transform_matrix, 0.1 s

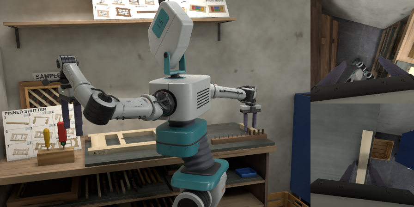R -136 -758 38, 0 0 -100, -77 -64 0, 48. L 330 420 306, 0 0 -100, 88 -47 0, 128. Base. Camera -506 1307 620, 46 -87 -19, -89 -46 -4
right matrix: 0.641 -0.767 0.004 -0.136 -0.767 -0.641 -0.001 -0.758 0.003 -0.003 -1.000 0.038; gripper: 0.048
left matrix: 0.473 0.881 0.003 0.330 0.881 -0.473 -0.002 0.420 0.000 0.003 -1.000 0.306; gripper: 0.128
base: 0.000 0.000 0.000

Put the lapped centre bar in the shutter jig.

right matrix: 0.641 -0.768 0.004 -0.136 -0.768 -0.641 -0.001 -0.758 0.003 -0.002 -1.000 0.038; gripper: 0.008
